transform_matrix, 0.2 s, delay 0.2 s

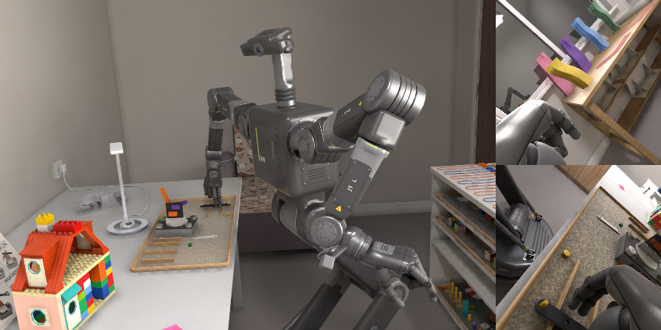R 59 -608 35, 0 0 -100, 41 91 0, 28, tips 15 25 124, 24 68 126, 7 69 125, -10 40 66, -22 39 60. L 46 621 170, -37 25 -89, 52 -74 -42, 35, tips 15 -12 124, 15 -81 125, 7 -44 74, -10 -41 66, -22 -39 60. Base. Camera 665 1323 696, -35 -90 -24, -92 38 -7
right matrix: -0.914 0.405 0.003 0.059 0.405 0.914 0.000 -0.608 -0.003 0.001 -1.000 0.035; gripper: 0.028; thumb: 0.015 0.025 0.124; index: 0.024 0.068 0.126; middle: 0.007 0.069 0.125; ring: -0.010 0.040 0.066; little: -0.022 0.039 0.060
left matrix: 0.767 0.522 -0.375 0.046 0.625 -0.740 0.248 0.621 -0.148 -0.424 -0.893 0.170; gripper: 0.035; thumb: 0.015 -0.012 0.124; index: 0.015 -0.081 0.125; middle: 0.007 -0.044 0.074; ring: -0.010 -0.041 0.066; little: -0.022 -0.039 0.060
base: 0.000 0.000 0.000

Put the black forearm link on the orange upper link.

right matrix: -0.914 0.405 0.003 0.060 0.405 0.914 -0.001 -0.608 -0.004 0.000 -1.000 0.027; gripper: 0.029; index: 0.024 0.067 0.126; ring: -0.009 0.040 0.066; little: -0.021 0.039 0.060
left matrix: 0.767 0.521 -0.375 0.046 0.625 -0.741 0.247 0.622 -0.149 -0.424 -0.893 0.170; middle: 0.006 -0.044 0.073; ring: -0.010 -0.041 0.065; little: -0.021 -0.039 0.060
